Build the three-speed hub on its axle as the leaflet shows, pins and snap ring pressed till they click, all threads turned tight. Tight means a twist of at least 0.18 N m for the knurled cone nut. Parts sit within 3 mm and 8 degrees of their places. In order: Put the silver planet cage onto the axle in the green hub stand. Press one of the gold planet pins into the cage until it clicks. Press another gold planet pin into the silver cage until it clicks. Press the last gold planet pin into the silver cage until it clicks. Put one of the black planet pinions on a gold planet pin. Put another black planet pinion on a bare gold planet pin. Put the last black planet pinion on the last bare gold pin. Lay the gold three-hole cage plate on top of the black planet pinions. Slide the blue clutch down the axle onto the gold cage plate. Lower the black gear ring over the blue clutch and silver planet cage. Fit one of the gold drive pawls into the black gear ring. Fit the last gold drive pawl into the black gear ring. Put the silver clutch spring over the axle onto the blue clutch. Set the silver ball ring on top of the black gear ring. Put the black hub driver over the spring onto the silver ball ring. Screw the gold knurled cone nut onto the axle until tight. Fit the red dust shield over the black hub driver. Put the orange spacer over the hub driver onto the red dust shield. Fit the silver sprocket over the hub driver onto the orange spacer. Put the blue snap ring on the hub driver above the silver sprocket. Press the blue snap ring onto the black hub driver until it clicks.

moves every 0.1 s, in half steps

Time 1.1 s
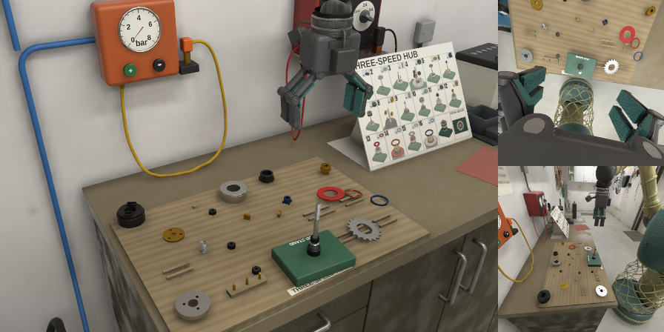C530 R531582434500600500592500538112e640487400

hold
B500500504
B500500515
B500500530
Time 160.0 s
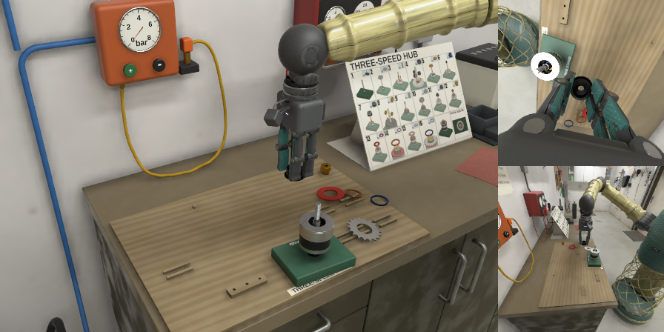C530 R523614448500600501455499590031e640536468

R517474408e498472484
R515488424e495482489
R512502443e494488493
R507516463e491498498
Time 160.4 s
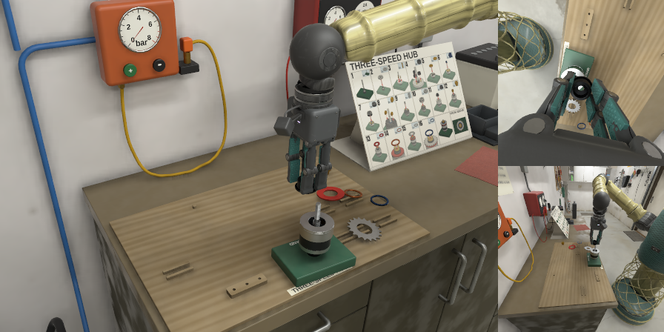C530 R526611432500600500455500589031e639531465

R504522476e494502502
R501516487500500500500e494504502
hold
hold
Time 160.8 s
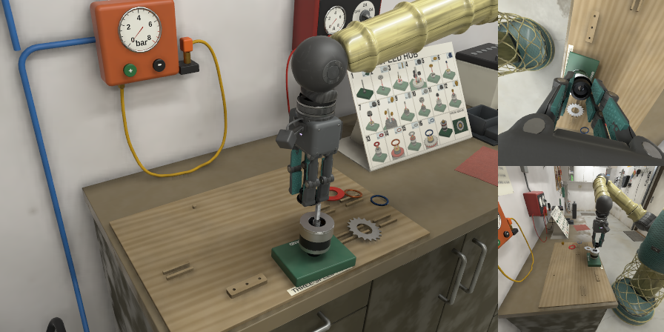C530 R526614429500600500455500590031e638532465

hold
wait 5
R516504506
R528512513
R528516513
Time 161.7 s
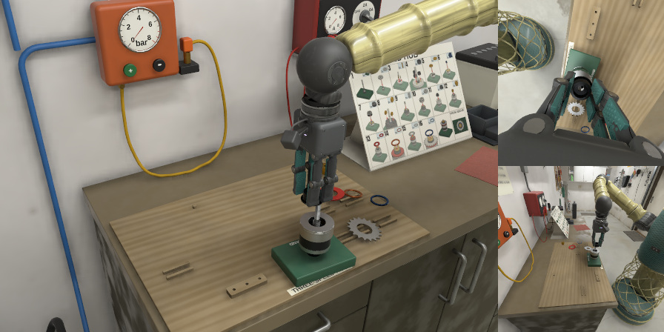C530 R529616430500600500455500590031e641533466

R519516509
R507512502
R502508499
R499508498
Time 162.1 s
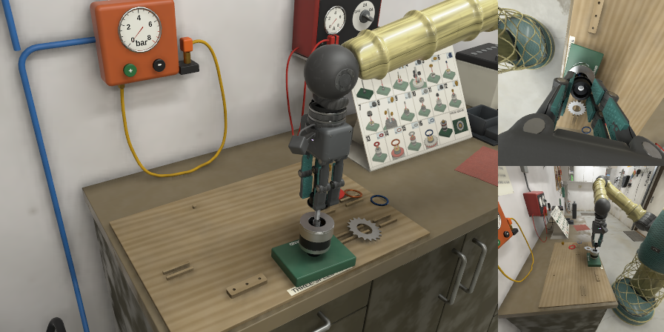C530 R532618431500600500455500590031e643535467

R500512500
hold
hold
hold
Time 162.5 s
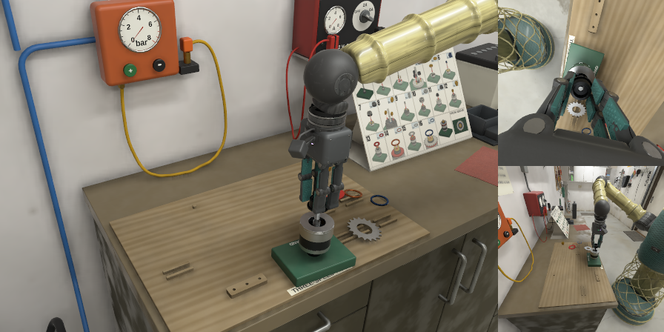C530 R532620431500600500455500590031e643535467

R500516500
R502532499e492516508
R500534500
R500524500
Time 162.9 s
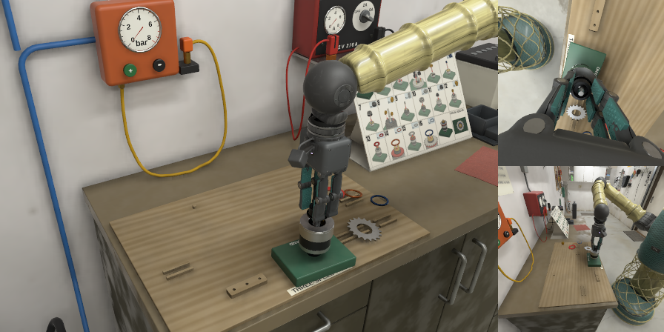C530 R532626431500600500455500590031e642537468

R502516499
R500512500
hold
hold
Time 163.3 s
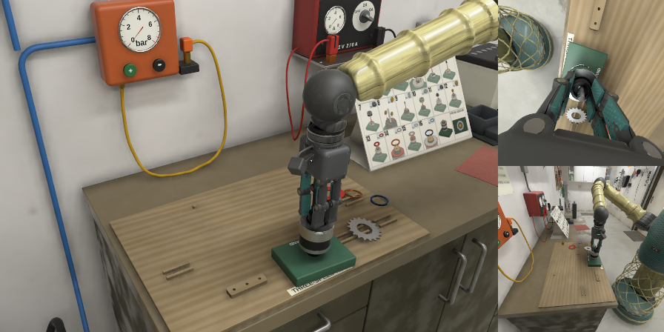C530 R532629431500600500456500590031e641538469

hold
R500500500
R500502500
hold
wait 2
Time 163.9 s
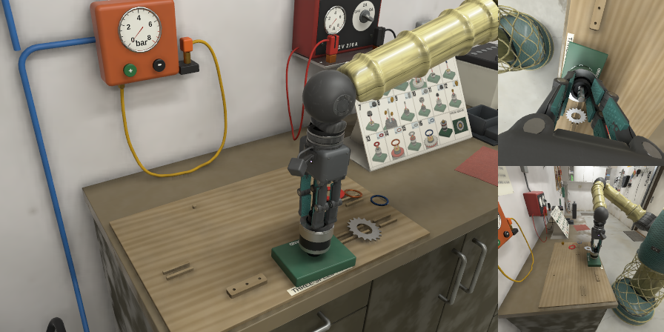C530 R532629431500600500455500590031e641538469

R500500500500500500513
hold
hold
hold
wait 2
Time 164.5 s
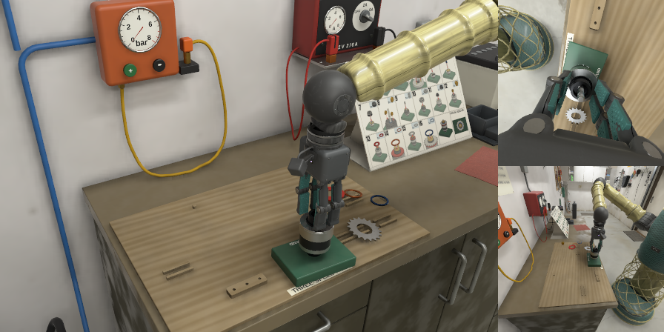C530 R532629432500600500456500590044e641538469

R501476502500498500500
R501452504
R503440512500494500500e521492494
R506446521500490500496e527500499
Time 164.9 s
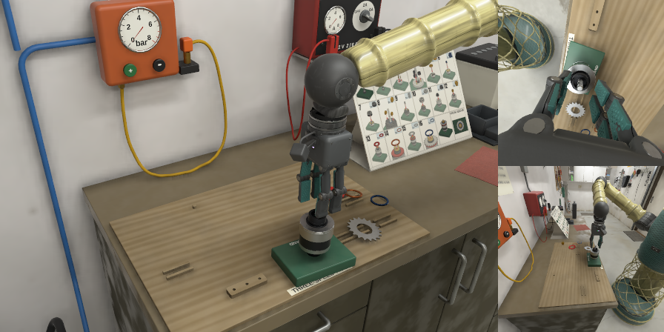C530 R532621433500600500453500588044e644536468

R510464543499482498500e528512505
R513482563499474498500e532524510
R514498575500468500500e535534513
R517508578502466499500e535536515
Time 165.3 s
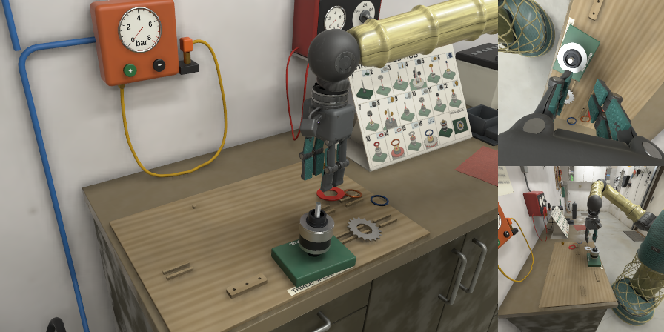C530 R535616445500600499438500578040e652541470

R517518580502464499500
R516524583500464500500
R516528583500464500500
R518530582502464499500e523536510
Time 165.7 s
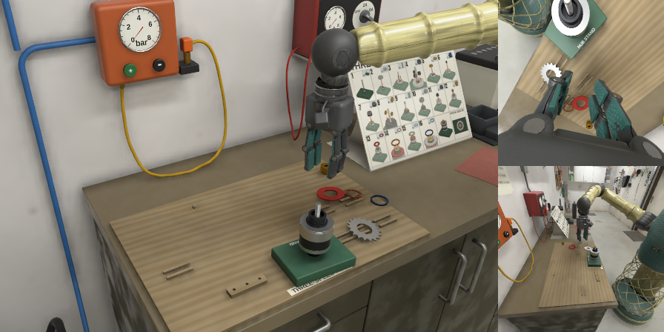C530 R539621463500600499419501559040e658549472

R517530580502466499500e522538511
R516530581502466501500e519536509
R516532581502464501500e517532508
R517532580502464499500e515532508
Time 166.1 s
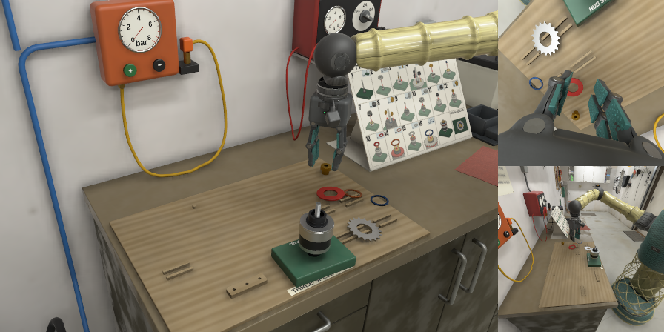C530 R543627481500600500406500535040e662557474

R517534580500466500500
R516534583500466500500
R516536583502464499500
R515536579502464501500
